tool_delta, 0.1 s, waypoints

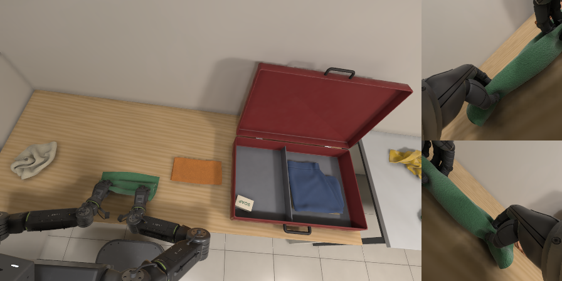R -217 1159 267, -1 92 40, -2 -40 92, 3, tips 13 34 102, 14 50 105, 3 49 105, -11 45 102, -23 46 92. L -376 1160 284, 7 92 39, -16 40 -90, 12, tips 14 -31 102, 16 -55 105, 4 -55 105, -11 -53 102, -24 -50 92. Base. Camera 1965, 11 89 45, 99 -12 0

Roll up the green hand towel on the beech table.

R498492495506500501497t504525487i502483493m501490496r500498499l500499500 L500512493495500500488t502476488i501518493m500511496r501505499l500500500 B500500500
